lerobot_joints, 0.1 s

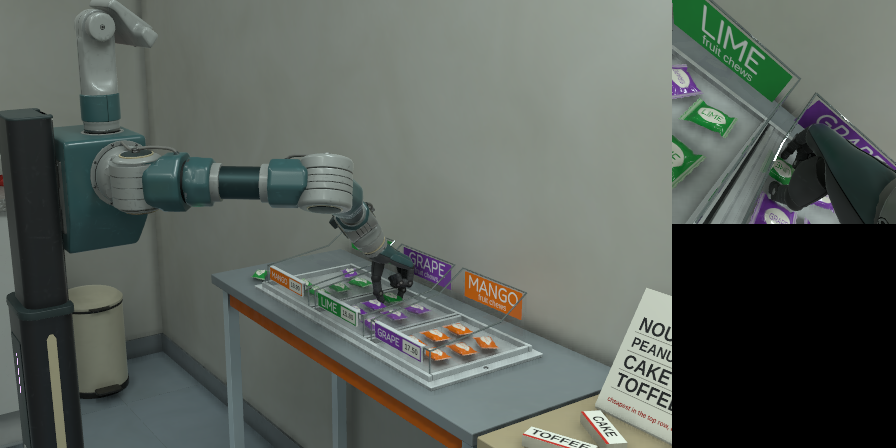R joints 92 41 -118 92 51 -44 73, 632 -149 18, 0 1 -100, 100 4 0, 22, tips 15 21 124, 15 72 125, 6 43 74, -10 40 66, -22 39 59. Torso joints 662. Base. Camera -481 -1747 713, 50 82 -26, 85 -52 -1
{"j1.pos": 92.4, "j2.pos": 41.2, "j3.pos": -118.0, "j4.pos": 92.4, "j5.pos": 50.6, "j6.pos": -44.2, "j7.pos": 73.0, "grip.pos": 22, "thumb_x.pos": 15.1, "thumb_y.pos": 21.3, "thumb_z.pos": 124.3, "index_x.pos": 15.1, "index_y.pos": 72.3, "index_z.pos": 125.4, "middle_x.pos": 6.3, "middle_y.pos": 43.3, "middle_z.pos": 74.1, "ring_x.pos": -9.8, "ring_y.pos": 39.9, "ring_z.pos": 66.0, "little_x.pos": -21.6, "little_y.pos": 39.3, "little_z.pos": 59.5, "t1.pos": 662.5, "forward.pos": 0.0, "left.pos": 0.0, "turn_left.pos": 0.0}

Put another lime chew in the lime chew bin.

{"j1.pos": 92.2, "j2.pos": 41.1, "j3.pos": -118.0, "j4.pos": 92.4, "j5.pos": 50.5, "j6.pos": -44.2, "j7.pos": 73.2, "grip.pos": 5, "thumb_x.pos": 15.1, "thumb_y.pos": 24.4, "thumb_z.pos": 124.3, "index_x.pos": 15.2, "index_y.pos": 68.1, "index_z.pos": 125.4, "middle_x.pos": 6.3, "middle_y.pos": 43.4, "middle_z.pos": 74.7, "ring_x.pos": -9.8, "ring_y.pos": 40.0, "ring_z.pos": 65.4, "little_x.pos": -21.3, "little_y.pos": 39.2, "little_z.pos": 58.9, "t1.pos": 662.4, "forward.pos": 0.0, "left.pos": -0.1, "turn_left.pos": 0.0}
